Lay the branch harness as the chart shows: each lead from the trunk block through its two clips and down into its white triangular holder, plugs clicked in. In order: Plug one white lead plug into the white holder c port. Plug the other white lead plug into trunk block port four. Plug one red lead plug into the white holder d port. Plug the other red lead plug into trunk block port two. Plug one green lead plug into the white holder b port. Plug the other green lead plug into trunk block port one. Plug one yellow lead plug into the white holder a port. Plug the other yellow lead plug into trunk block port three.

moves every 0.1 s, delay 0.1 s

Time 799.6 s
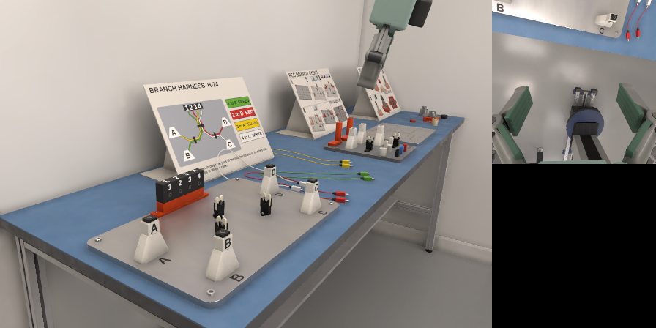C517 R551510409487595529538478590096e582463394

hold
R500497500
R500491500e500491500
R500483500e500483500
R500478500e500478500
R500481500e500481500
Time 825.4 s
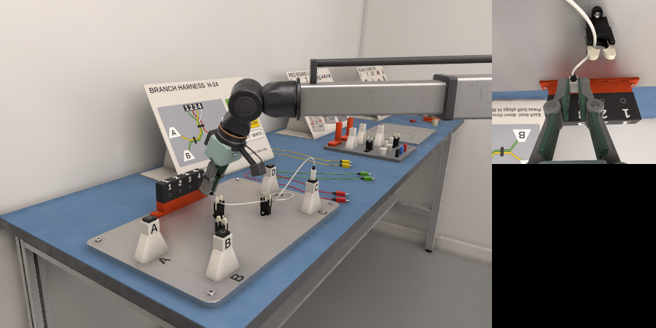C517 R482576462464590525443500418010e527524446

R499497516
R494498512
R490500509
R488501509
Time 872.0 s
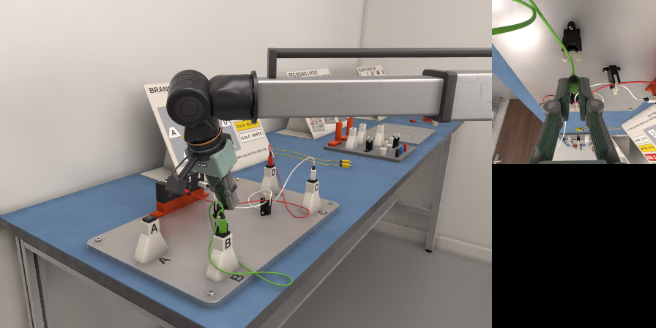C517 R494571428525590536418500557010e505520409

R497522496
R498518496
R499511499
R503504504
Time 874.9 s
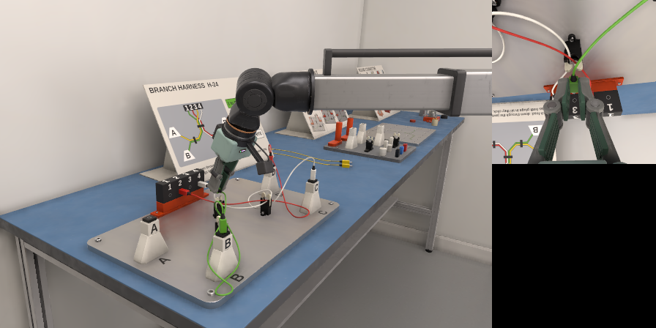C517 R485571452466590527438500422010e529519436

R500517501
R503520497
R503517497
R500510498
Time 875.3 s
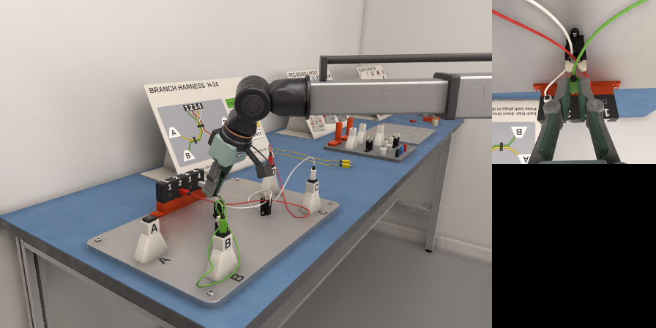C517 R485575453464590526443500418010e530523437

R496504501
R491501504
R488500507
R487499508
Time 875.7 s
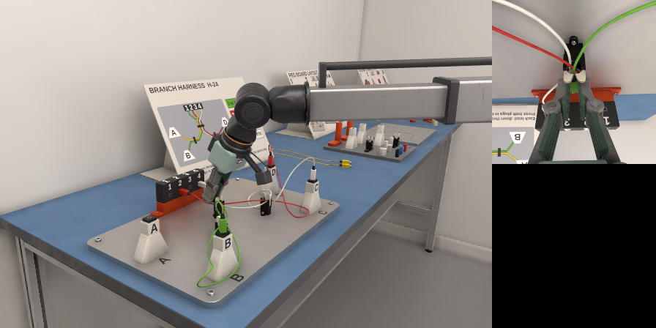C517 R484577453463590526443500418010e530525437

R490499507
R494499504
hold
hold
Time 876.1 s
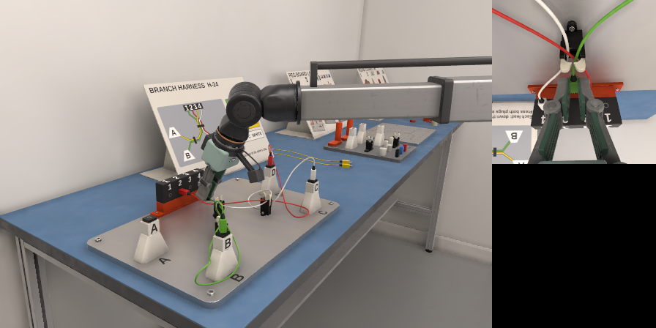C517 R481577455464590526443500418010e526525439

hold
R500499499502500504500
R500498498506500509500
R500496494511500516500
R497494490514500520500
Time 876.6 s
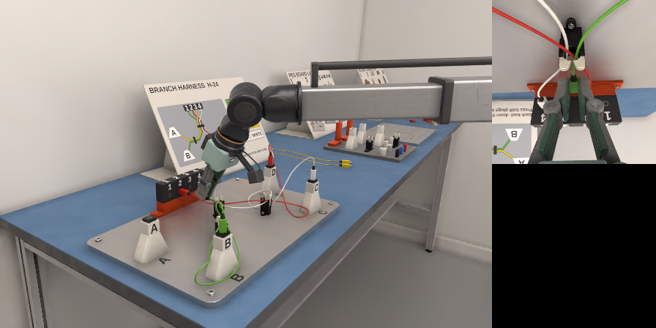C517 R480577455461588527443500418010e527525438

R490494482511500516500
R482495477506500508500
R477497479497500496500
R475500485490500486500
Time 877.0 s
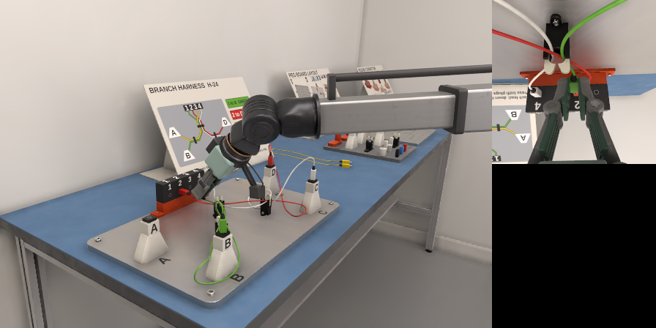C517 R478575451447576537443500418010e533530429

R478500495487500482500
R482500501488499483500
R485501505492499489500
R487501507
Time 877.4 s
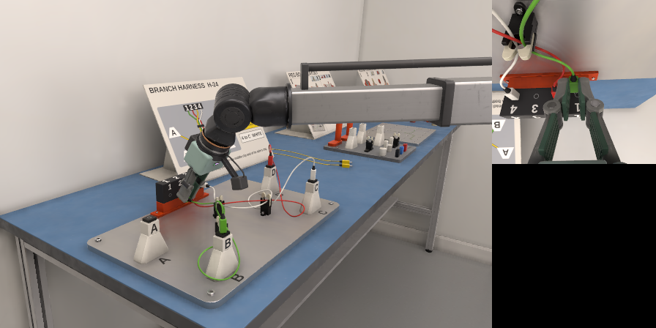C517 R471575447459587529442500418010e519524431

R488500508498500498500
R488500509
R487500510
R487501511
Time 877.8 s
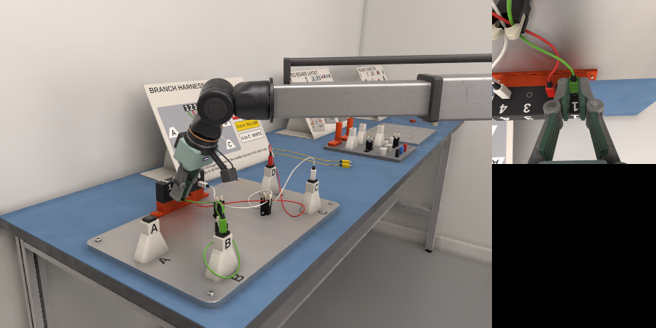C517 R467575449464590525443500418010e513523434

R487501510
hold
R495501504
R500501500
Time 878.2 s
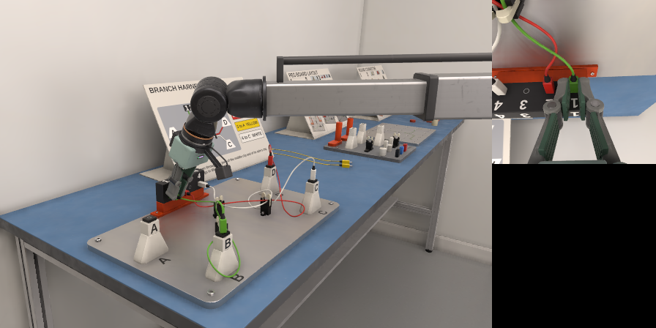C517 R465575451465590524443500418010e510523436

hold
hold
R500500500500500500500
hold
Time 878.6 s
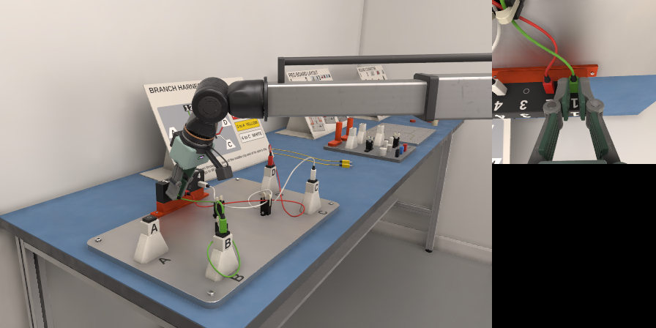C517 R465575451464590524443499418010e511523436

hold
hold
R500500501500500500510
R500500501500500500509
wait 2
